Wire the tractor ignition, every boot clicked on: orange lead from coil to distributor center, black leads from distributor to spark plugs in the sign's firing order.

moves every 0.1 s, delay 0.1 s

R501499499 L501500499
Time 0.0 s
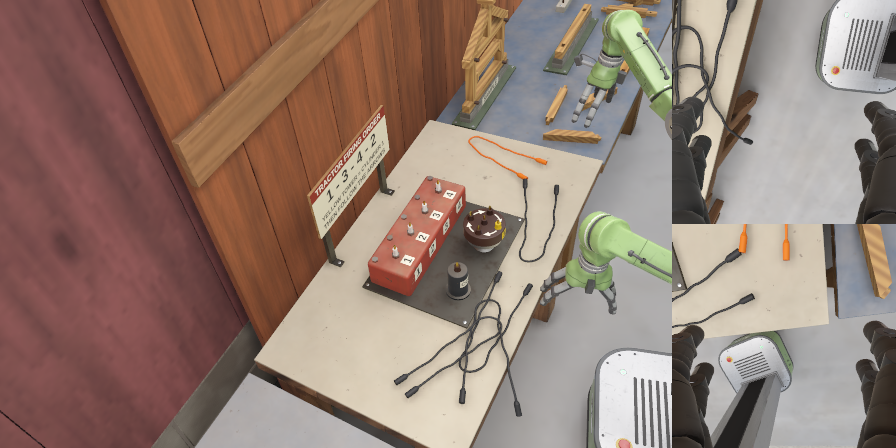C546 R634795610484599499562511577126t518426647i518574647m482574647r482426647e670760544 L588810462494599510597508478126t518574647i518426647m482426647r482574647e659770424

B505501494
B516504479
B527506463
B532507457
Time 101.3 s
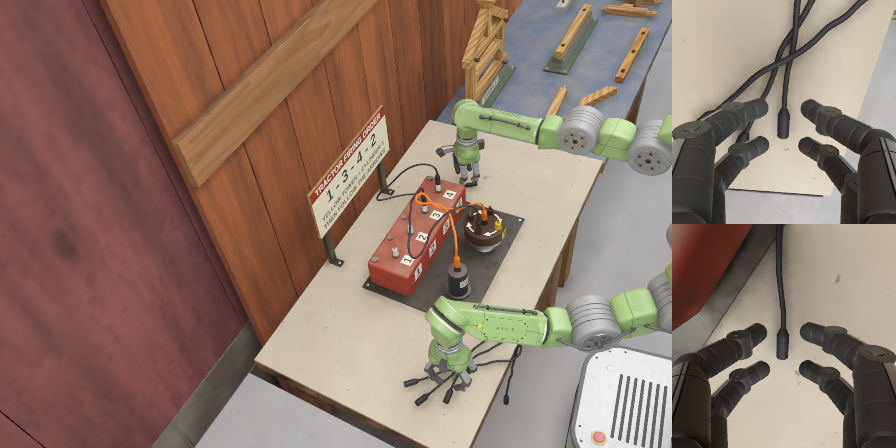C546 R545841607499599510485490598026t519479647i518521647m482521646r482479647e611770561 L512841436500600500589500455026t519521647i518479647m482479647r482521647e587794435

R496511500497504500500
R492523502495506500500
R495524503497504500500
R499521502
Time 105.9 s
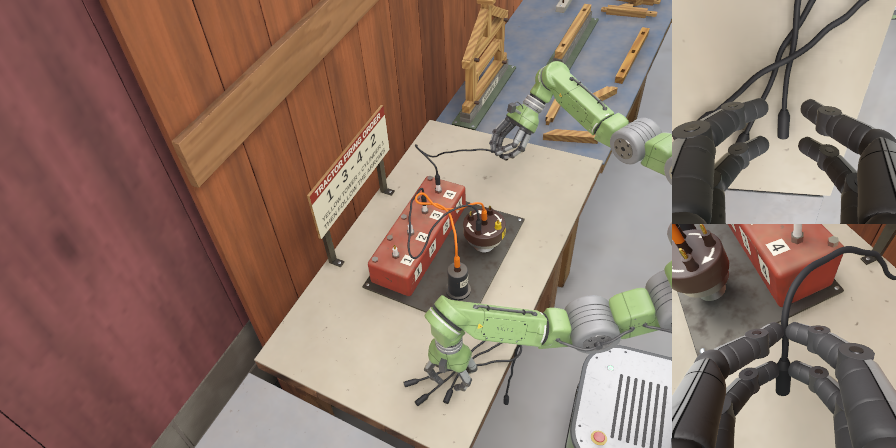C546 R569819604436564459446501584001t519493648i518509648m482511646r482488646e648787563 L512841436500600500589500455026t519521647i518479647m482479647r482521647e587795435

R496483479490489512500
R496486478490489511500
R496488477490488511500
R495492477489488511500
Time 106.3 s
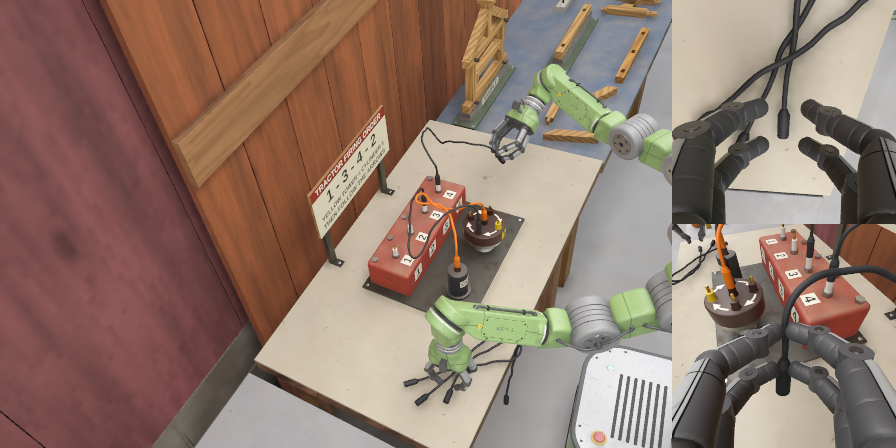C546 R567812594434545440433501574001t519493648i518509648m482511646r482488646e648785565 L512841436500600500589500455026t519521647i518479647m482479647r482521647e587795435

R494495478489488510500
R492497479490488510500
R489498478490488510500
R483499475490487510500e476499510 Le499499500
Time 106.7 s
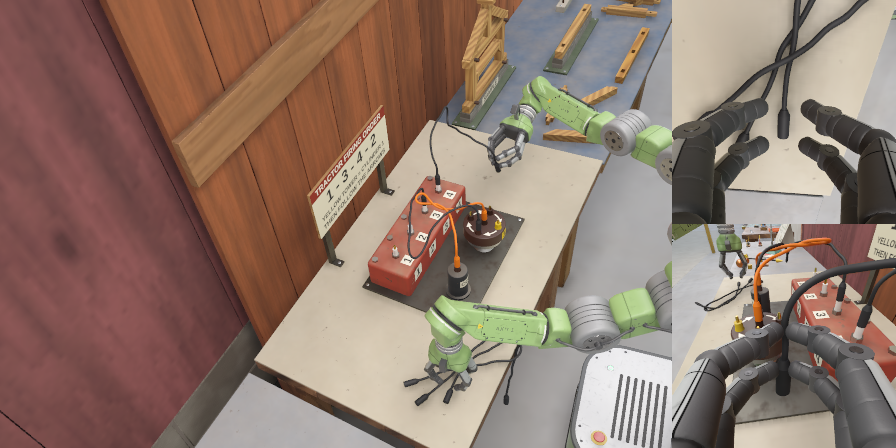C546 R563809584441524423420499560001t519493648i518509648m482511646r482488646e643784568 L512841436500600500589500455026t519521647i518479647m482479647r482521647e587795435

R476499472490487510500
R471499468491488509500
R469498464492490508500
R473500462494493506500
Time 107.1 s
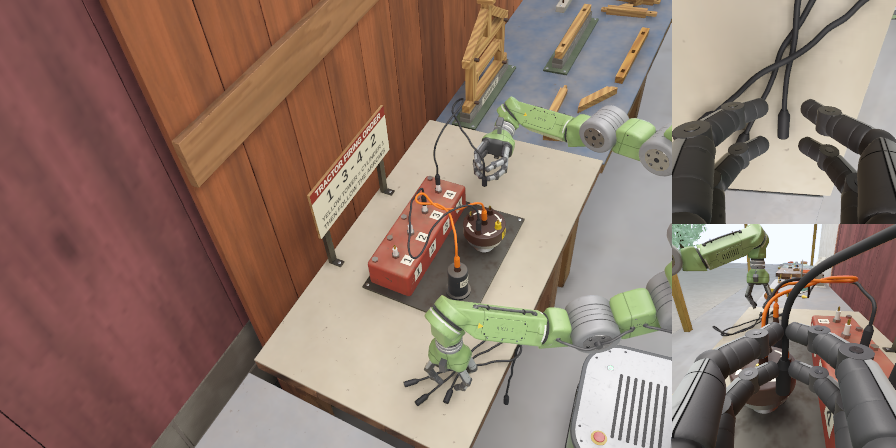C546 R552808572455504411411494544001t519493648i518509648m482511646r482488646e631782572 L512841436500600500589500455026t519521647i518479647m482479647r482521647e587795435

R479501462497496504500
R486501467
R492502473
R496501483
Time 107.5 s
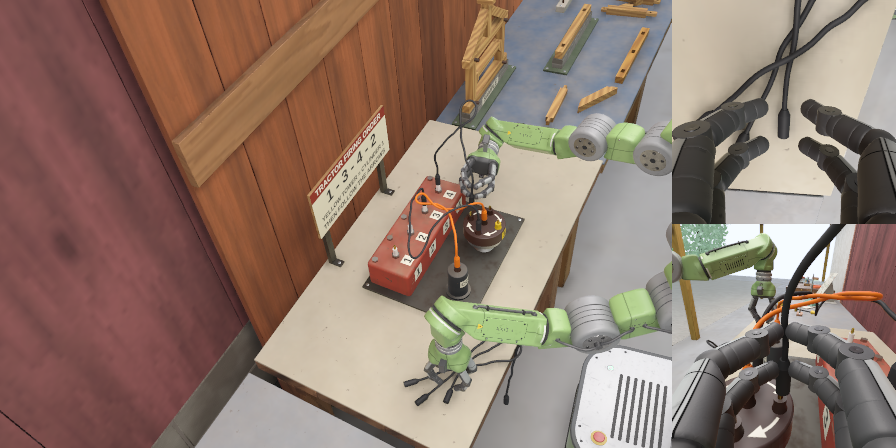C546 R542809557461498408408492539001t519493648i518509648m482511646r482488646e622783567 L512841436500600500589500455026t519521647i518479647m482479647r482521647e587795435

hold
hold
hold
hold
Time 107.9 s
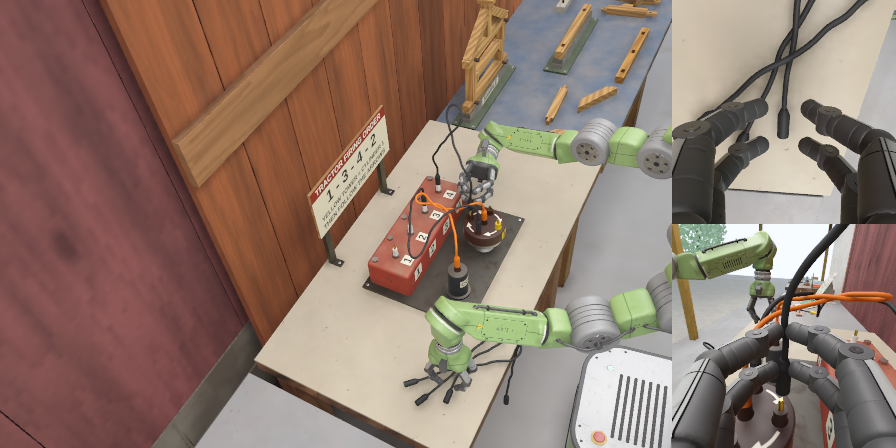C546 R541809554460499408409492540001t519493648i518509648m482511646r482488646e623785565 L512841436500600500589500455026t519521647i518479647m482479647r482521647e587795435

hold
R502498499
hold
R502499500
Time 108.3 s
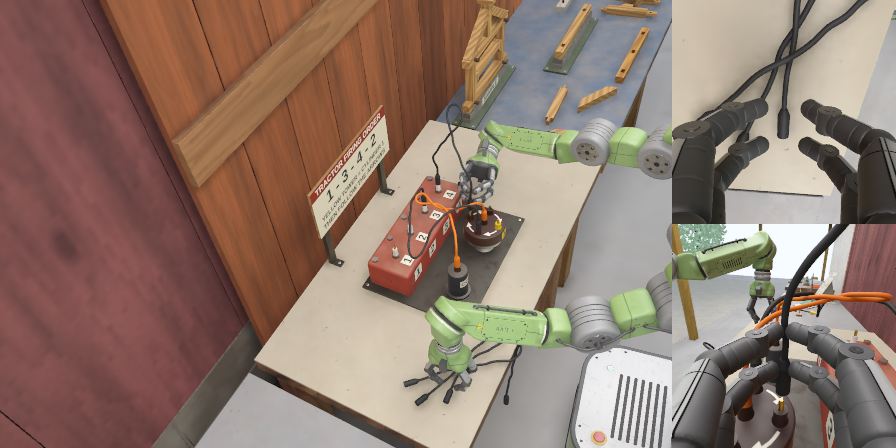C546 R542809554460499408409492540001t519493648i518509648m482511646r482488646e623785564 L512841436500600500589500455026t519521647i518479647m482479647r482521647e587795435

hold
hold
hold
hold
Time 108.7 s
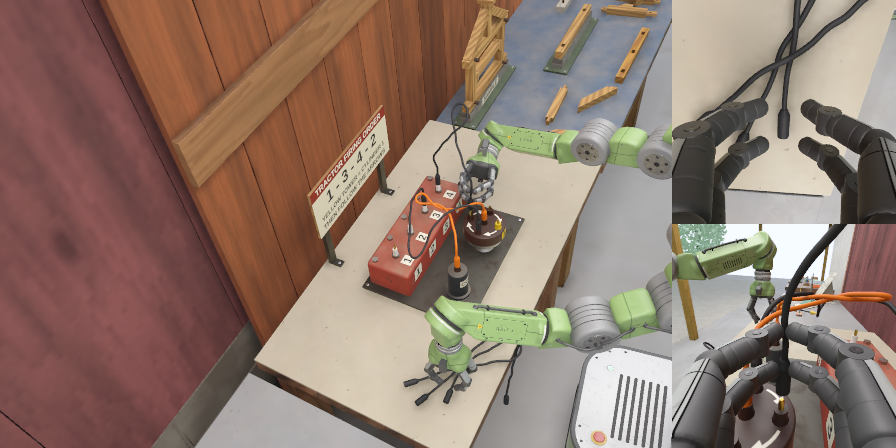C546 R542809554460499408409492540001t519493648i518509648m482511646r482488646e623785565 L512841436500600500589500455026t519521647i518479647m482479647r482521647e587795435

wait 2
R501502499500500499500
R500505498499500498500e498503500
R501506498e498507500 Le498500500
R501507499
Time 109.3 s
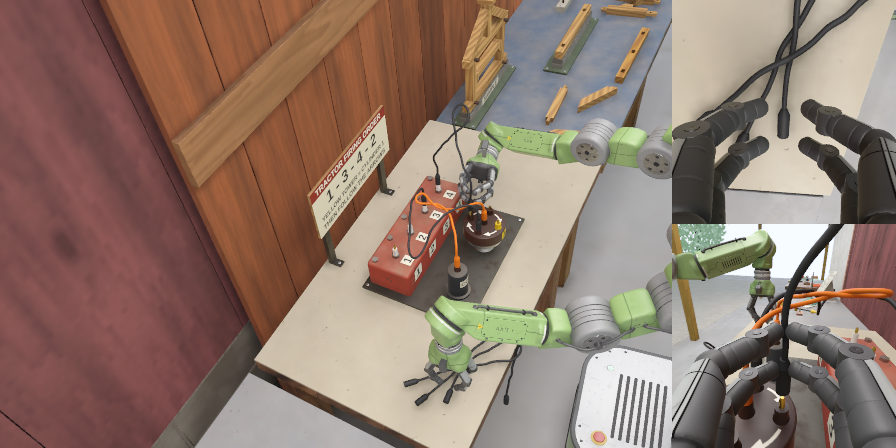C546 R541811554460498408409493540001t519493648i518509648m482511646r482488646e623786565 L512841436500600500589500455026t519521647i518479647m482479647r482521647e587796435

R501507500
R502507500
R502507500
R502509499
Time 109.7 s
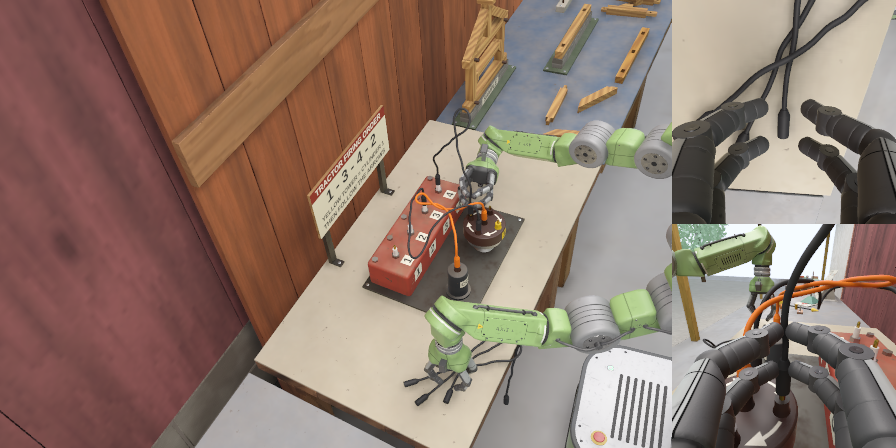C546 R541814554460498408409494540001t519493648i518509648m482511646r482488646e622787565 L512841436500600500589500455026t519521647i518479647m482479647r482521647e587795435

R501510499
R501511499
R502513498
R502516498
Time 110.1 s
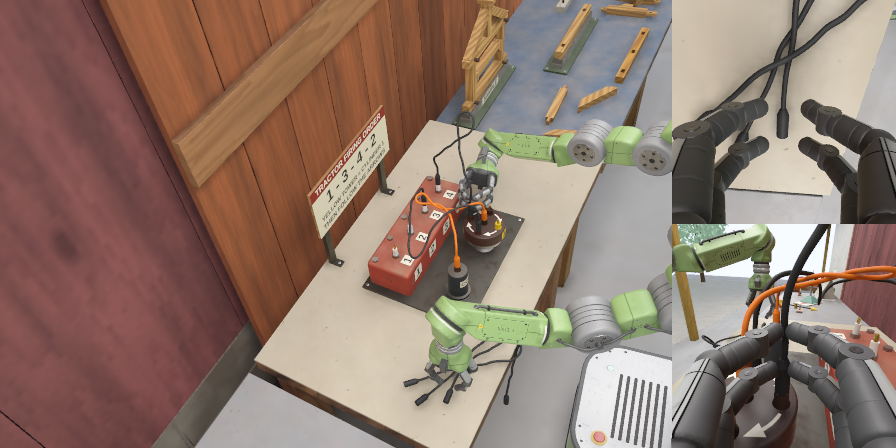C546 R541816554460498408409493540001t519493648i518509648m482510646r482488646e621787566 L512841436500600500589500455026t519521647i518479647m482479647r482521647e587795435

R501517498
R501513496t500528482i500461473m500469480r500532480
R501508496t500529482i500460472m500469480r500534479
R501502496t500530481i500459471m500467478r500534478
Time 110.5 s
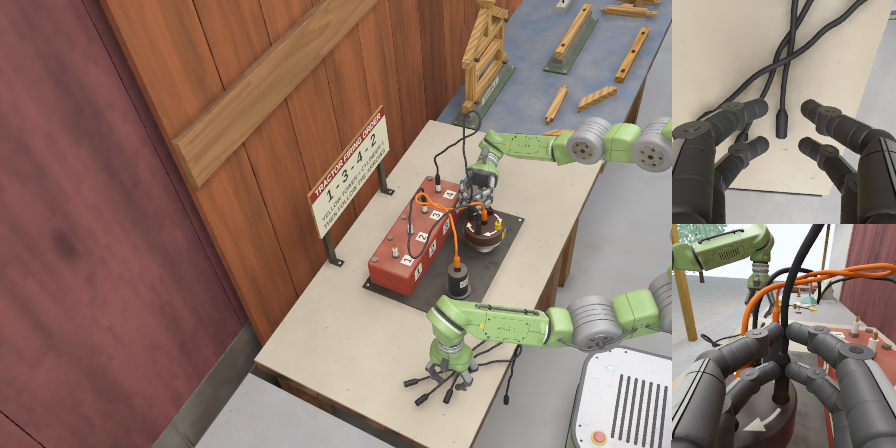C546 R542817555460497409409492541001t519493647i518509648m482508645r482489645e620787567 L513841436500600500589500455026t519521647i518479647m482479647r482521647e587795435

R501497496i500458470m500466477r500535477
R501494496t500531480r500536477
R502494496
hold
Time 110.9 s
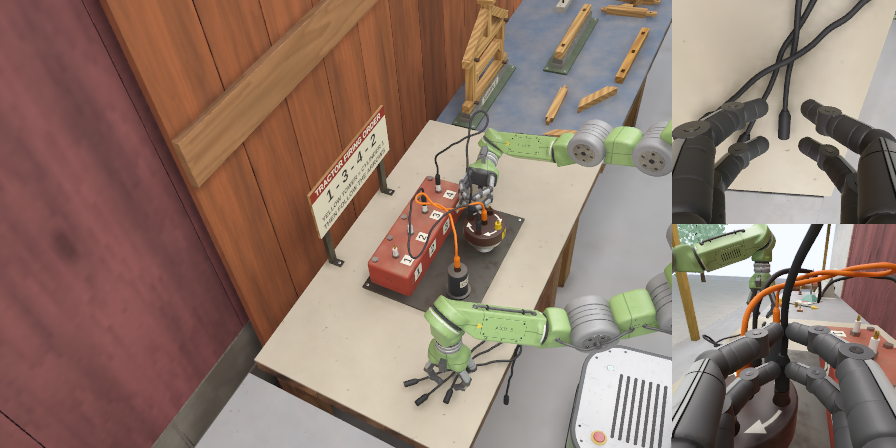C546 R541816554460498408409494540001t519493647i518509648m482508645r482489645e622787566 L512841436500600500589500455026t519521647i518479647m482479647r482521647e587795435

hold
hold
hold
hold
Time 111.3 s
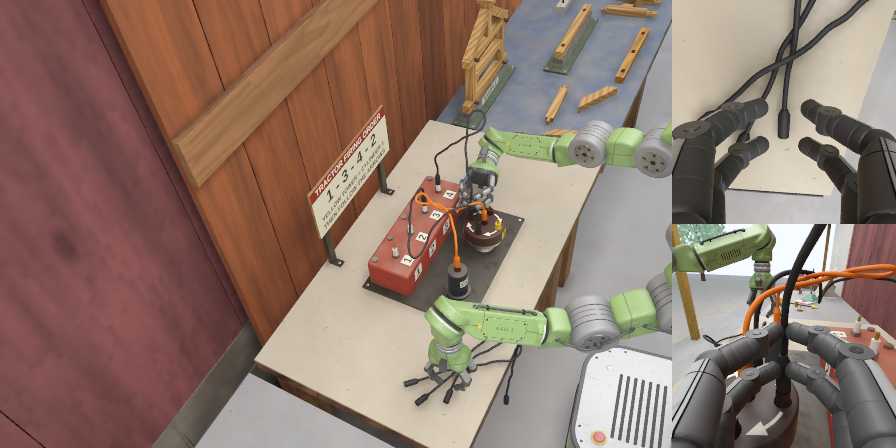C546 R542816554460499408409494540001t519493647i518509648m482508645r482489645e622788565 L512841436500600500589500455026t519521647i518479647m482479647r482521647e587795435

hold
hold
hold
R500499497t500528483i500461474m500469480r500532480
R500501497t500513491i500479487m500484491r500517491e498502500
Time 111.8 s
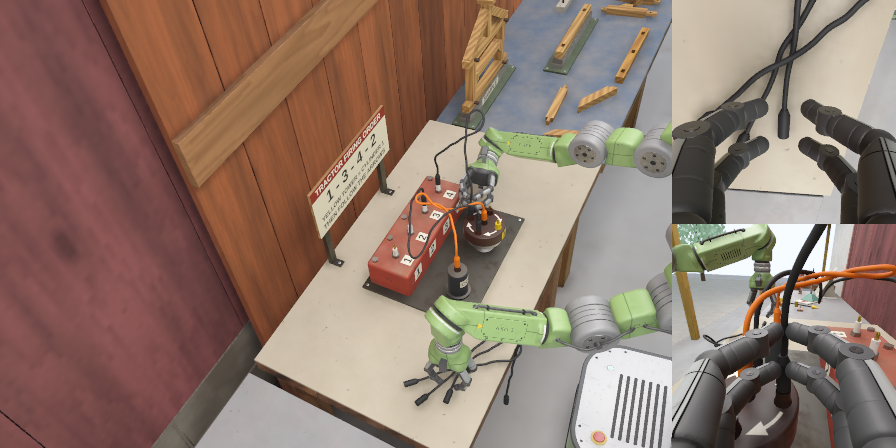C546 R542816554460499408409494540001t519493647i518509648m482508645r482489645e622788565 L512841436500600500589500455026t519521647i518479647m482479647r482521647e587795435

Rt500495498i500501497m500504500r500499500e499505499
Rt500489499i500510499m500511502r500491501
R500501498t500488500i500512500m500513502r500489502
Rt500491501i500510501m500512502r500489502
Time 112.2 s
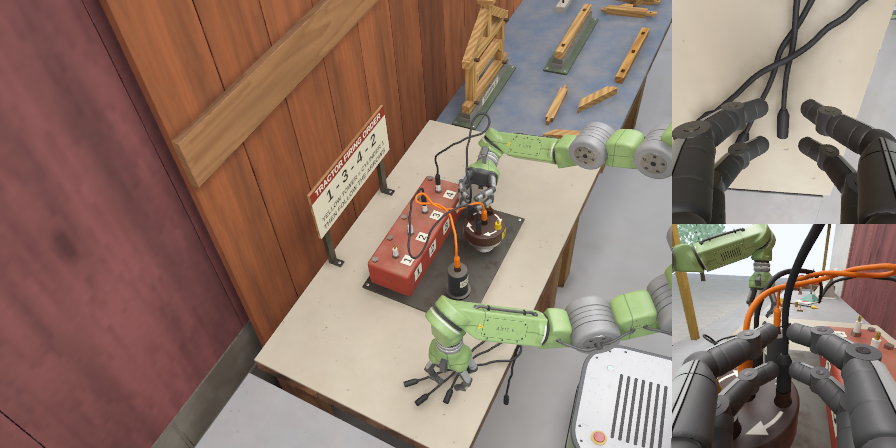C546 R542816554460499408409494540012t519485646i518513646m482514645r482486645e622789565 L512841436500600500589500455026t519521647i518479647m482479647r482521647e587796435

Rt500497500m500505501r500496501
Ri500501500m500500501r500500501
Rt500501500m500498500r500502500
hold
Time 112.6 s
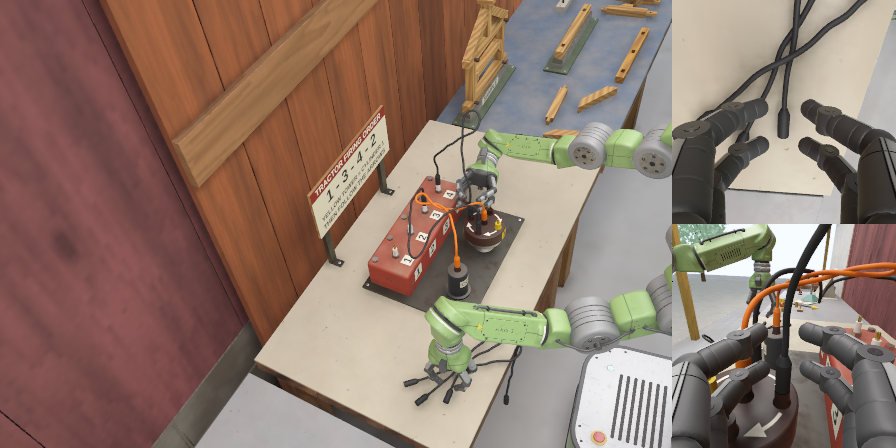C546 R541816554460498408408494540024t519480646i518520646m482521647r482479647e622789565 L512841436500600500589500455026t519521647i518479647m482479647r482521647e587796435

hold
hold
hold
R502499499
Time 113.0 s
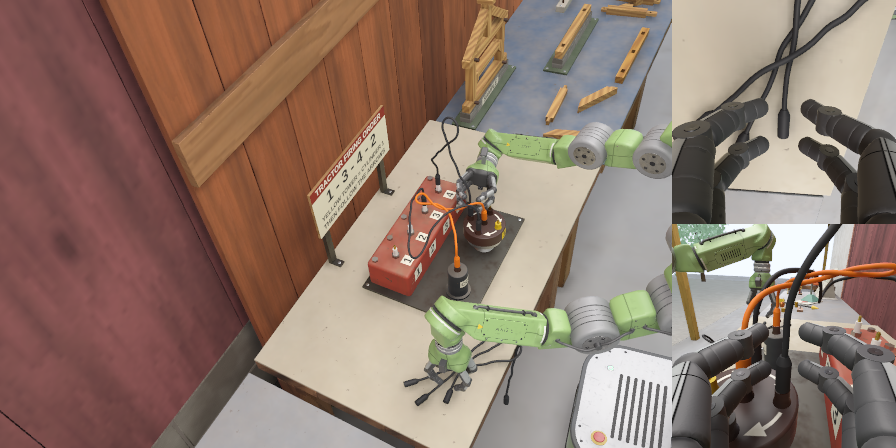C546 R541816554460498408409494540024t519480646i518520646m482520647r482480647e622789565 L512841436500600500589500455026t519521647i518479647m482479647r482521647e587796435

hold
hold
hold
hold
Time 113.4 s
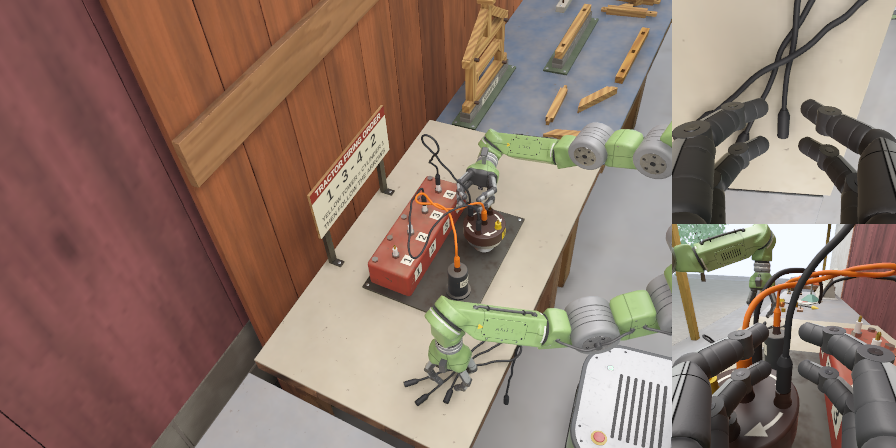C546 R541816554460498408409494540024t519480646i518520646m482520647r482480647e622789565 L512841436500600500589500455026t519521647i518479647m482479647r482521647e587796435

hold
hold
hold
hold
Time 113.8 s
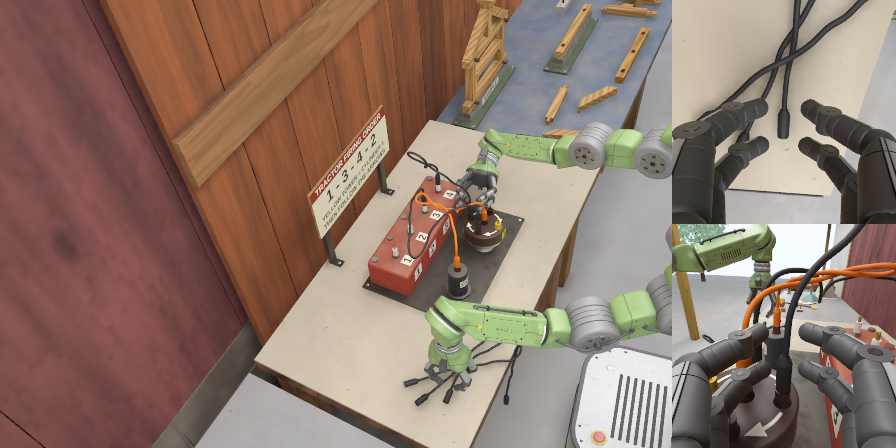C546 R541816554460498408409494540024t519480646i518520646m482520647r482480647e622789565 L512841436500600500589500455026t519521647i518479647m482479647r482521647e587796435

hold
hold
hold
R501498500501500498500
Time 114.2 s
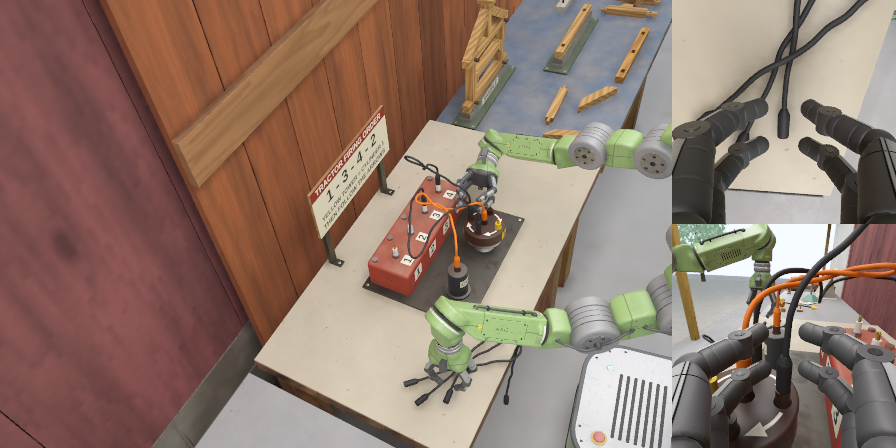C546 R541816554460498408409494540024t519480646i518520646m482520647r482480647e622789565 L512841436500600500589500455026t519521647i518479647m482479647r482521647e587796435

R501497500501500495500
R501496500501500494500
R501496500501500495500
R500498498501500497500
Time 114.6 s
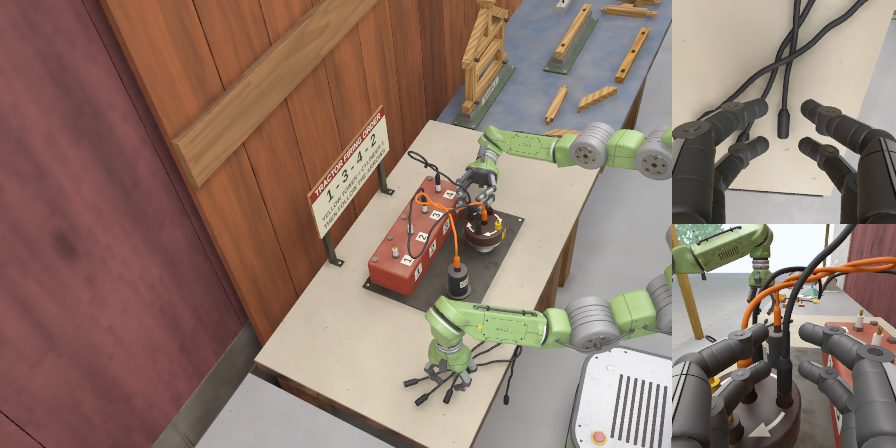C546 R541816554460502408408499540024t519480646i518520646m482520647r482480647e622789565 L512841436500600500589500455026t519521647i518479647m482479647r482521647e587796435

R500501496
hold
hold
Rt500503500i500498500m500497500r500503500
Rt500505500i500496500m500495500r500506500
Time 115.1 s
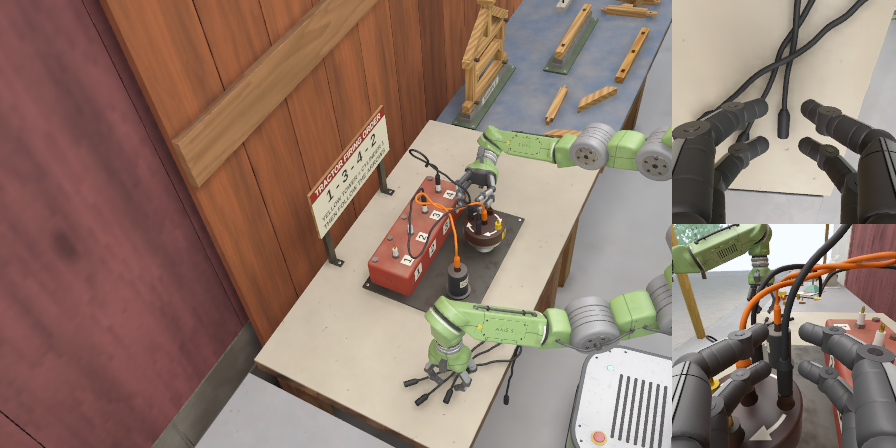C546 R541816553460504408408501540023t519481646i518520646m482520647r482480647e623789564 L512841436500600500589500455026t519521647i518479647m482479647r482521647e587796435

Ri500496500m500495500
Rt500505500i500496500m500495500r500506500
Rt500505500i500496500m500495500r500506500
Rt500505500i500496500m500495500r500501500
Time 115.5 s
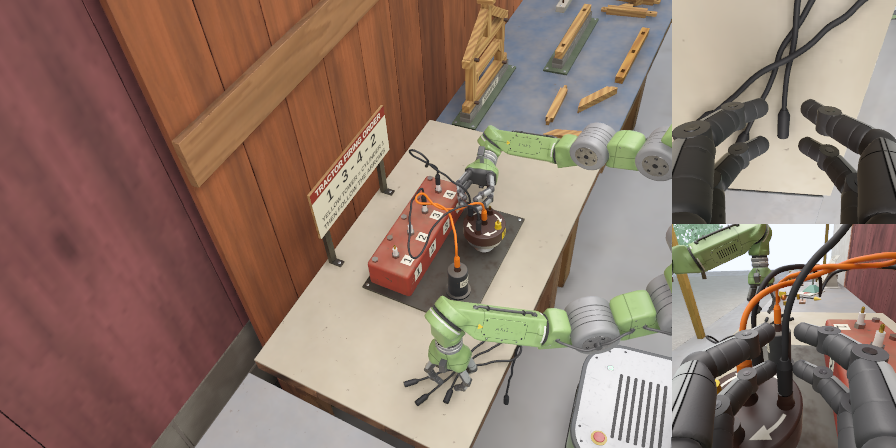C546 R541816553460504408408501540013t519487647i518516646m482515647r482486647e623789564 L512841436500600500589500455026t519521647i518479647m482479647r482521647e587796435

R501499499t500505500i500496500m500500499
Rt500505500i500495500m500500499
Rt500505500i500495500r500501499
Rt500505500i500495500
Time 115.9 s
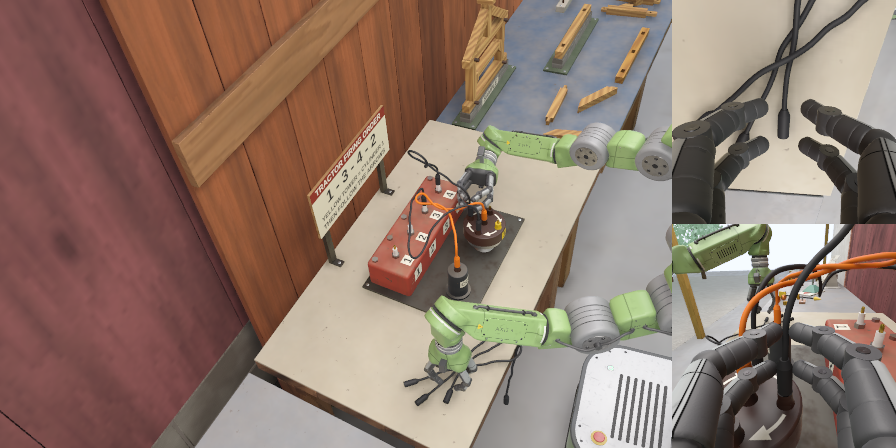C546 R541816553460504408408501540004t519492647i518512647m482515647r482486647e623789564 L512841436500600500589500455026t519521647i518479647m482479647r482521647e587796435

Rt500506500i500494500
Rt500507499i500493499
Rt500509496i500489495m500491497r500509497
Rt500520489i500472485m500475489r500526488
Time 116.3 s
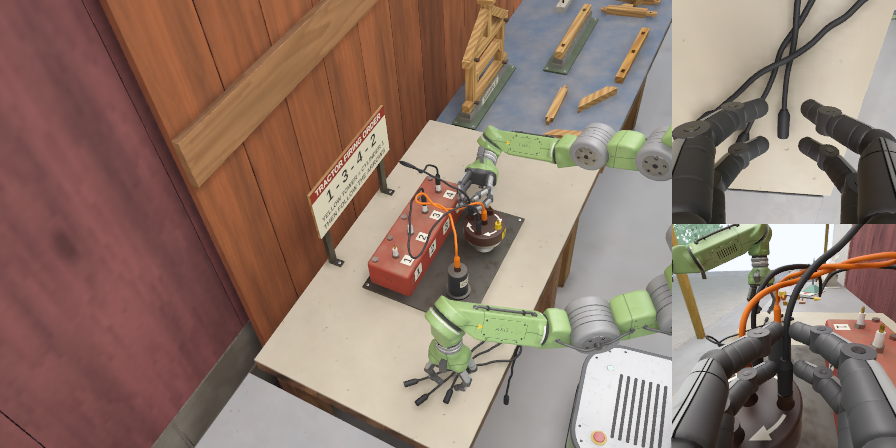C546 R541816553460503408408501540003t519493649i518512649m482515647r482486647e623789564 L512841436500600500589500455026t519521647i518479647m482479647r482521647e587796435

Rt500530481i500459473m500462478r500538477
Rt500532478i500456469m500460474r500540473
hold
hold
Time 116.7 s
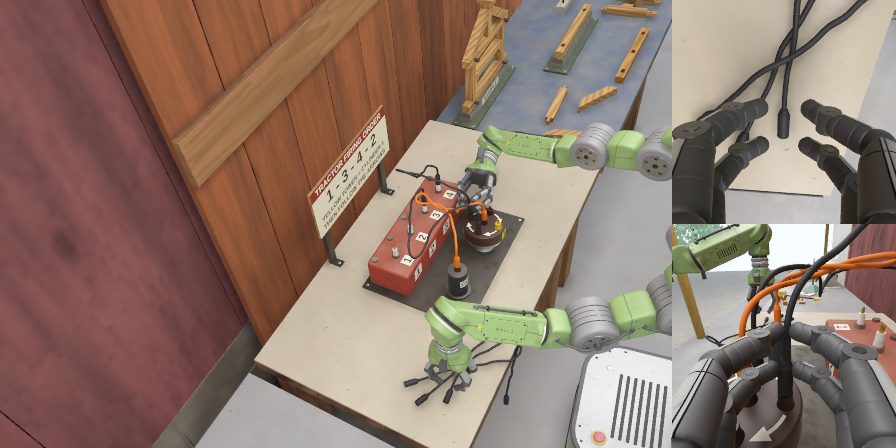C546 R541816553460503408408501540002t519494648i518512648m482513646r482489646e623789564 L512841436500600500589500455026t519521647i518479647m482479647r482521647e587796435

Rr500539474
hold
hold
hold
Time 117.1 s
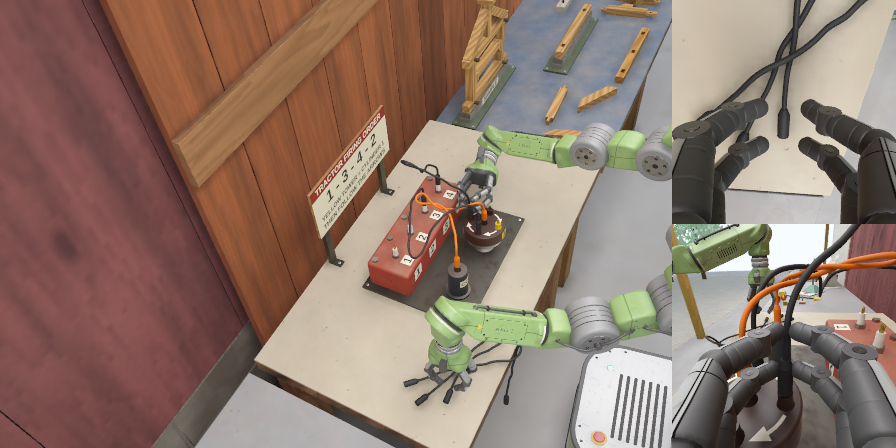C546 R541816553460503408408501540002t519494648i518512648m482513646r482489646e623789564 L512841436500600500589500455026t519521647i518479647m482479647r482521647e587796435

hold
R502500500500500501500
R503502500499500503500
R503506500
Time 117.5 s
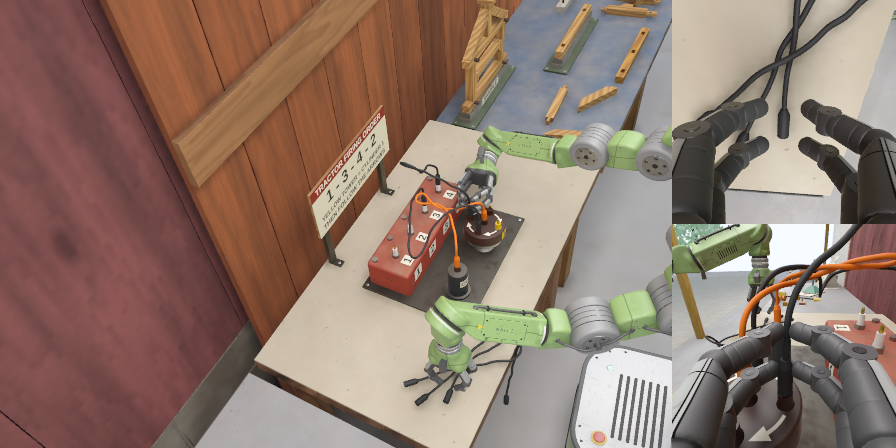C546 R541816553460503408408500540002t519494648i518512648m482513646r482489646e623789564 L512841436500600500589500455026t519521647i518479647m482479647r482521647e587796435

R502510500
R502513499
R502516499
R501517499
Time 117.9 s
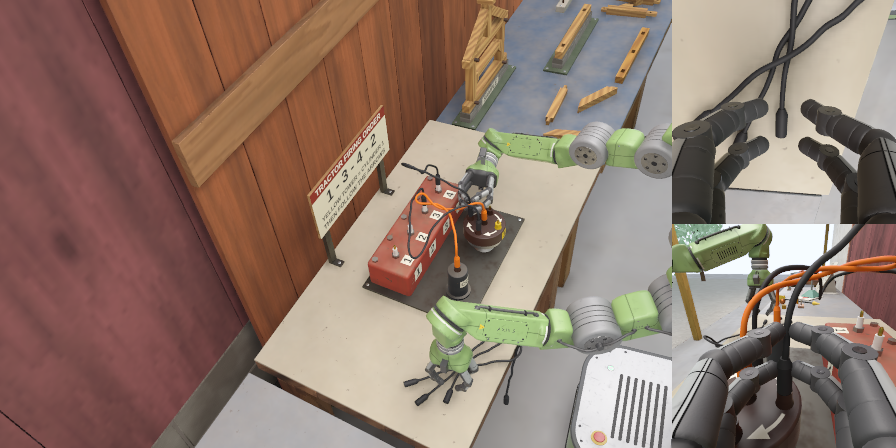C546 R541817553460500408408497540002t519494648i518512648m482512646r482488646e621788565 L512841436500600500589500455026t519521647i518479647m482479647r482521647e587796435

R501515499
R502509499m500462475
R502503499
R502499499
